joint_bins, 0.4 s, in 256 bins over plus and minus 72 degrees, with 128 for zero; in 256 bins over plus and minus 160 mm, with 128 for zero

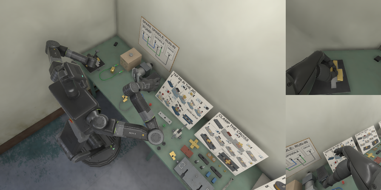R joints 90 55 -51 136 -124 102 -51, 431 -186 1304, 58 51 -64, 68 -73 4, 96, tips 15 -12 123, 21 106 124, 4 106 125, -13 107 122, -28 104 102. L joints 50 73 -79 124 21 -100 172, 388 438 950, 59 13 -80, 23 -97 0, 0, tips 15 -36 124, 16 -57 126, 7 -45 63, -10 -43 56, -22 -42 51. Torso joints 378. Base. Camera -117 -579 2282, 39 29 -87, 74 -67 10

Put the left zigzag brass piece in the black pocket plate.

128 128 128 128 128 128 128 255 128 128 128 128 128 128 128 128 128 128 128 128 128 128 128 110 119 148 111 125 126 128 0 128 128 128 128 128 128 128 128 128 128 128 128 128 128 128 128 128 128 128
